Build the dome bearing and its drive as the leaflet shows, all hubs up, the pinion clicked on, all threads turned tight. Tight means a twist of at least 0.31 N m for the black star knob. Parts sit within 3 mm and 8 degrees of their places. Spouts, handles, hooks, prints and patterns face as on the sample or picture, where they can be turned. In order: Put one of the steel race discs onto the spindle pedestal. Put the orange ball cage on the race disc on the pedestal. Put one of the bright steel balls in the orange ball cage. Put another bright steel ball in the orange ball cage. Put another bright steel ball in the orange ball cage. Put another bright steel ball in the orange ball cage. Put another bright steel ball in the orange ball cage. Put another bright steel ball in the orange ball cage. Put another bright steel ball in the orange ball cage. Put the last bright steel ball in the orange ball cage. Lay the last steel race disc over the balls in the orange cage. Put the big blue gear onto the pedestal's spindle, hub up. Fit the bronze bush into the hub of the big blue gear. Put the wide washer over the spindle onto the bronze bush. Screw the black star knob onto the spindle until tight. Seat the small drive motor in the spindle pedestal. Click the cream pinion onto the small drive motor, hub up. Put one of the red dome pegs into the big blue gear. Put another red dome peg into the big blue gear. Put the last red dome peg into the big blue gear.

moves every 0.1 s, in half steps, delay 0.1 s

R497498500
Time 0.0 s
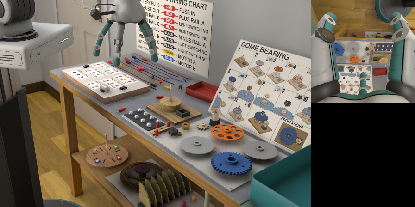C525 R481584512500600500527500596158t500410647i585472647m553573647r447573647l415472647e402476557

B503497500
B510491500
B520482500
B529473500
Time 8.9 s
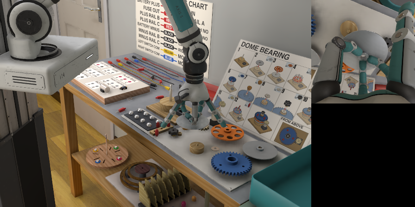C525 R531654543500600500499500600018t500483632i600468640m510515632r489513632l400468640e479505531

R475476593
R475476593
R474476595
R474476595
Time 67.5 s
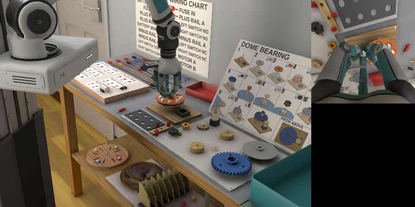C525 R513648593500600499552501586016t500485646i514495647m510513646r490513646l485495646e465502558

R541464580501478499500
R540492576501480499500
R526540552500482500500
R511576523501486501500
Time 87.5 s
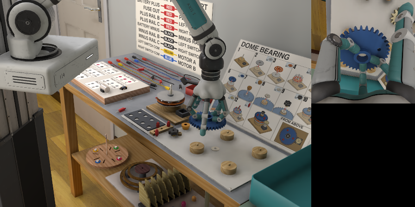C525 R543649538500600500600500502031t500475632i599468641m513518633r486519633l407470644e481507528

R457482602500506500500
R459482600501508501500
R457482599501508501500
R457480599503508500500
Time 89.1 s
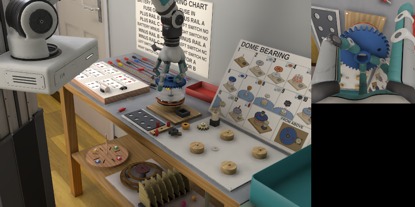C525 R516644608500600500599500483031t500475632i599468641m513518633r486519633l407470644e464504564

R499502499
R501508499501498499500
R501520499
R497530497500500500500
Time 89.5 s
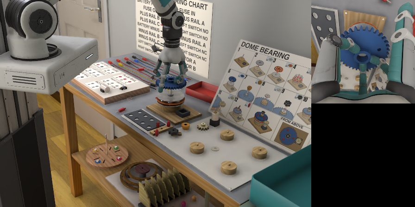C525 R516645608500600500599500484031t500475632i599468641m513518633r486519633l407470644e464505564

R497540497
R499544499
R499536499
R499524499t500511493m493490493r508490492l499500499
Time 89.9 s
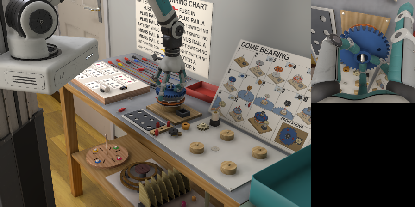C525 R516655608500600500599500484031t500475632i599468641m513518633r486519633l407470644e468511566

R496512499t500504498m497497498r503496498l499500500
R494510497t500500501m500499500r500500501l500500501
Rt500499501m501500500r500501500
R496510496t500498501m501500500r499501500l501500500
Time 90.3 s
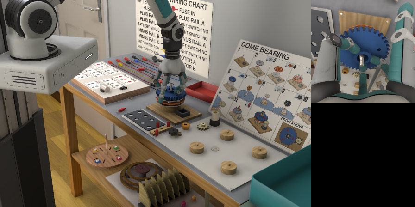C525 R516656608500600500599500484032t500475631i599468641m514519633r486520633l406470644e469513567

Rm500500499
Rt500495502m502502499r498502500
Rt500491504i504499497m505507500r495506501l493498496
Rt500489504i506498496m506508500r495507500l489496493
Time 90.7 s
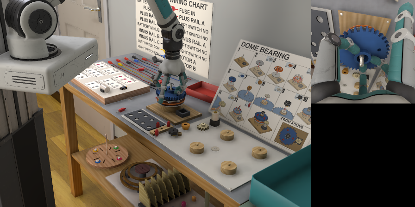C525 R516656608500600500599500484035t500475629i599468640m515520632r485521632l407470644e469513567

Rt500489505i510496491m505507501r495507501l486496490
R496506496t500490506i509497493m504505501r496506502l490497492
R496496496t500491506i507498494m502504501l491497492
R494484495t500494505i506498495m500501501r499502502l493498494
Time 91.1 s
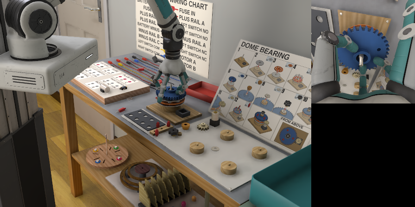C525 R517656608500600500599500484049t500469631i609465633m520527632r480526632l393465634e469513567

R497464489499494499500t500504501m497496501r503496501
R503444479499486499500t500509496i500500499m496494498r504494497l500500499
R513450447500476500500t500514492i497501503m493490495r507490494l503501503
R522476415500468500500t500498500i501500499m500500501r501500500l499499499
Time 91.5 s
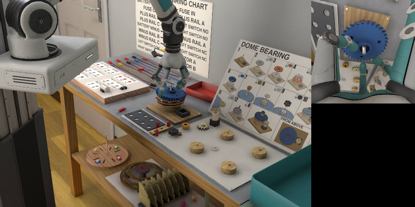C525 R517648604500600500600500492042t500471632i611464630m517524632r483523631l389464631e466508564

R528498399500466500500t500498502m500501502r500501502l498499498
R528508396500464500500t500494504m501502502
R527512398500464500500t500504498i499500500m496495497r503495498l501501501
R527516401500464500500t500499500i502499498m500500501r500500501l499500499
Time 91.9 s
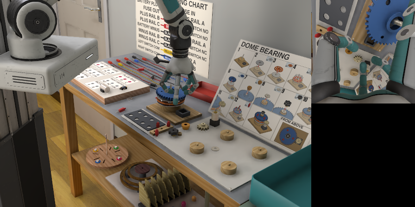C525 R523648583500600500598500518041t500470633i610464632m516523632r484523632l388463630e470503554

R524534414499468499500t500501500m501501501r499501501
R518554435499472499500i503499498
R509560463499482499500i504499497
R502552486499492499500i502499498
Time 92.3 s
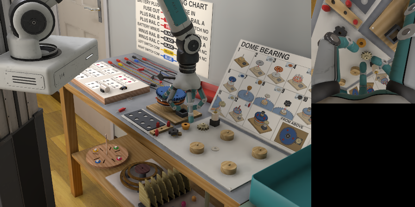C525 R528657566500600500592500540040t500472632i611464631m516522632r484522632l387464629e477507546

R497530497
hold
hold
hold
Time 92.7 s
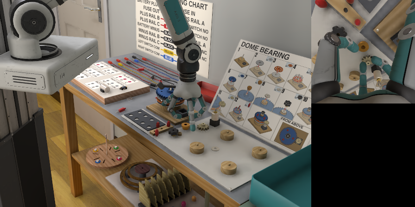C525 R528663565500600500591500542040t500472632i613463629m516523633r484522633l387463629e481512546

hold
R497522500
R496546499
R499546499
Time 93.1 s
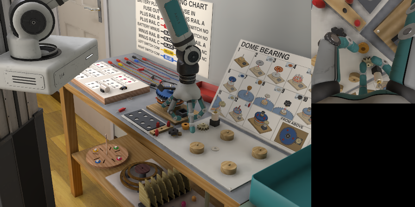C525 R528666565500600500591500542040t500472632i613463629m516523633r484523633l387463629e481513547

R499534499t500502500m499499500r501499500
R499518499t500505500m497496500r503496500
R496508499
Rt500504500m497496500r503496500
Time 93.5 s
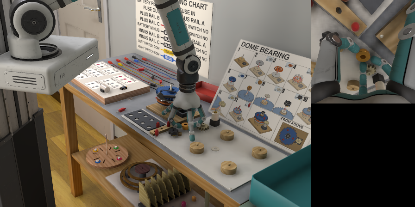C525 R529673565500600500591500542034t500475632i613463629m515521633r485520633l387463629e485520548

Rt500504500m497496500r503496500
Rt500504500m497496500r501498500
Rt500500499m500499499r501499499
Rt500502497i499501501m499498497r502497497l503501503
Rt500505496i495502504m497496496r503495496l506502505
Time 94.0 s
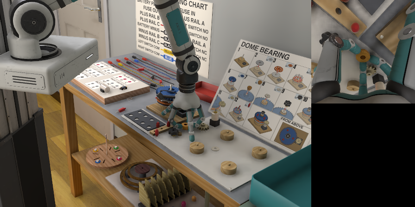C525 R528673565500600500591500542029t500477633i613463629m513518633r487518633l387463629e485520548

Ri493502506l506502505
Ri494502505r503496497l506502505
R499494499t500505497i494502505l506502505
R499484499i494502505l506502505
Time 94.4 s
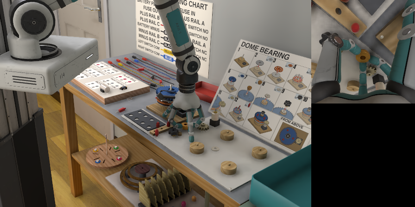C525 R528674565500600500591500542027t500478632i606465635m512517632r487517632l394466635e485520548

R497470500i494502504l506502504
R493456510500490500500i494502504l506502504
R490446526500478500500i497501502l507502504
R483442549500470500500i496502503l507502504
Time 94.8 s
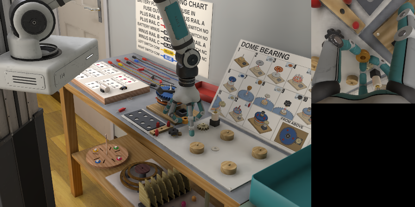C525 R528666567500600500588500547027t500478632i598468641m512517632r487517632l401468640e482515548

R476442569500466500500l507502504
R473444581500462500500i498501501l506502503
R473446581501462501500
R473446581501462501500
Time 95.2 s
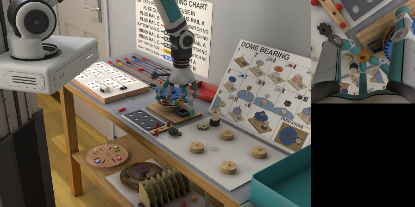C525 R523654583500600500573500569027t500478632i595469643m512517632r487517632l409471644e474508553

R473448581500462500500i498500501m497496498
R473450581500464500500
R474458574501466501500
R480482555501472501500
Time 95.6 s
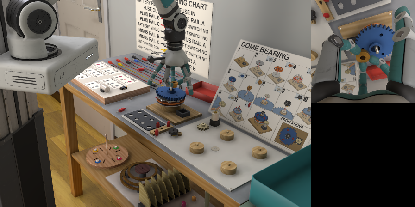C525 R518643601500600500551500586027t500478632i594469643m512517632r487517632l410471645e466503560

R488506535500482500500
R494510516500490500500
R497502503
hold
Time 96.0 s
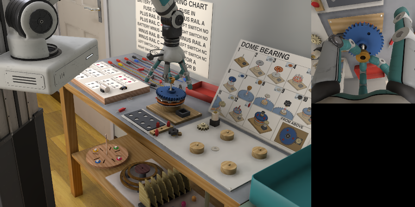C525 R516644608500600499539501592027t500478632i593469644m512517632r487517632l410471645e464505564

hold
R499502499
R499510499
R499518499
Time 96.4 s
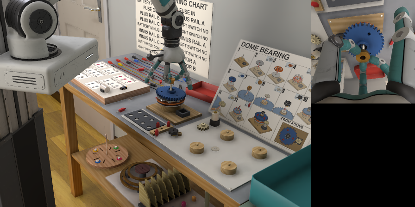C525 R516645608500600500539500592027t500478632i593469644m512517632r487517632l410471645e464505564

R499524499
R499530499
R496534499
R496528499m498495497r503496498
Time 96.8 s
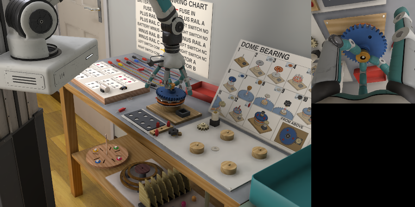C525 R516651608500600500540500592027t500478632i593469644m512517632r487517632l410471645e466508566

R497520497t500504498m498496498r502497499
R499510499t500501500m499499500r501499500
R500508497t500499501m499500500r499500501
Rm500501500r499501501
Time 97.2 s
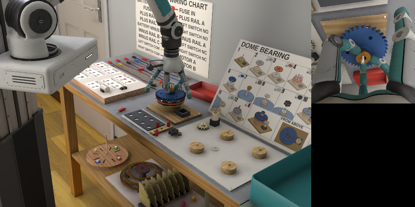C525 R516654608500600500539500592027t500478631i593469644m513517633r488517632l410471645e468511567

Rt500499500r498501500
Rt500499500m501502500r498502500
Rt500497500m502504500r497503500
Rt500495500m503505501r496505500
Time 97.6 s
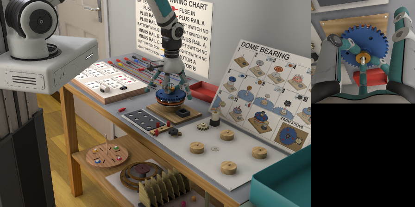C525 R516655608500600500539500592030t500477632i593469644m513518632r486518632l410471645e468512567

Rt500495500m503505501
Rt500495501m502503501r499502500
R497496497t500499501i507498495l491497495
R497482497i511496493r500500501l487496492
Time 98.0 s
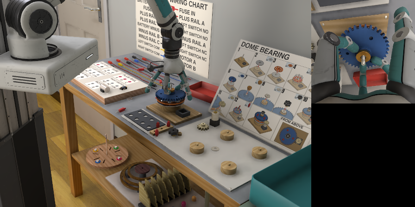C525 R516655608500600500540500592041t500471632i594469643m516523632r483523632l410471645e468512567

R499464499t500498501i518494486m499498500r500500501l479493485
R500448494501494499500t500501500r501498500
R505438483500488500500m500499500r501500500
R517444457500482500500t500505499i503499497m499498499r502498499l498499499
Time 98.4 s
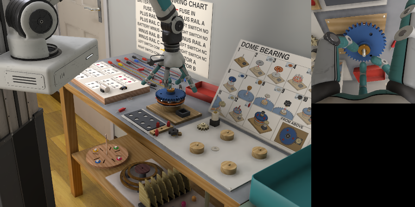C525 R516647607500600500537500593039t500471633i608465633m515522632r484522632l390464631e466507565

R530458430500480500500t500503500i505499496m500499500r501499500l498499499
R535486416500478500500t500501499i504499496m499498499r501498499l500500501
R539508411500478500500t500500501i505499496m500500501r500500501l500500499
R540520410500478500500
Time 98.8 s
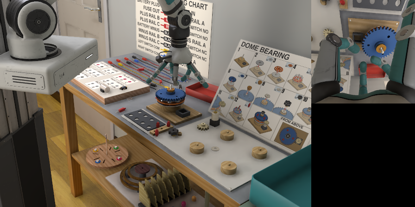C525 R523641592500600500521500598035t500474632i609464632m515520632r485521632l388464630e466501556

R539522411499478499500i503499497l499500499
R537524410499478499500i503499497
R537522410499478499500
R537522410500478500500i503499497
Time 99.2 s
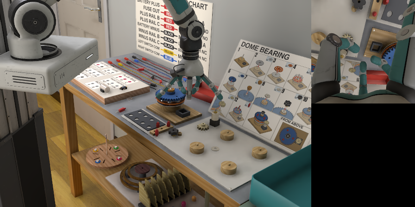C525 R532646572500600500505500600036t500474633i611464631m515521633r485521633l387463629e473503547

R539522411500478500500
R539524411499478499500
R537522410499478499500
R537522410499478499500
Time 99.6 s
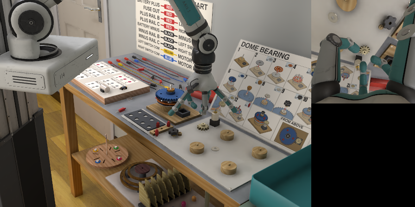C525 R541652552500600500487500599036t500474633i611464631m515521633r485521633l388464629e480507538

R538524413499480499500
R535534419499480499500
R530542430500480500500
R519542455500484500500
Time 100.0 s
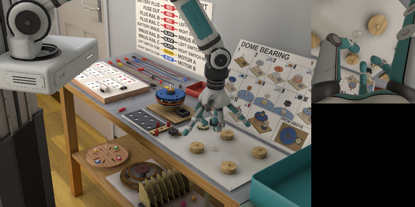C525 R549659534500600500471500596036t500474633i611464631m515521633r485521633l388464629e487514528

R507536477500490497500
R500522492
R500506497499498499500
R499498499
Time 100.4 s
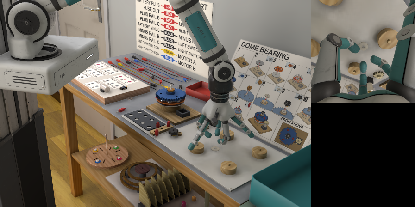C525 R552666529500600500465500594036t500474633i611464631m515521633r485521633l388464629e491521525

hold
R497502500
R497522500
R496544499
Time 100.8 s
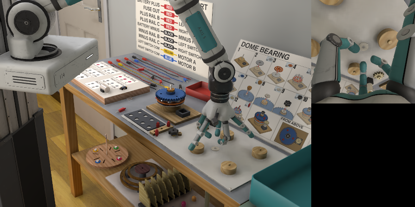C525 R552667529500600500465500594036t500474633i611464631m515521633r485521633l388464629e491521525

R496546499
R499534499t500502500i502499498m498498500r501498500
R497516497t500505500m496496500r503496500
Rt500505500m497496500r503495500
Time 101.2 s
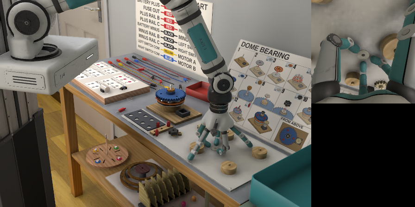C525 R551676529500600500465500594033t500476633i612464630m514520633r485520633l388464629e494528525

R496500499t500505500m497496500r503496500
Rt500505500m497496500r503496500
Rt500504500m497496500r503496500
Rt500500499m500499499r500499499
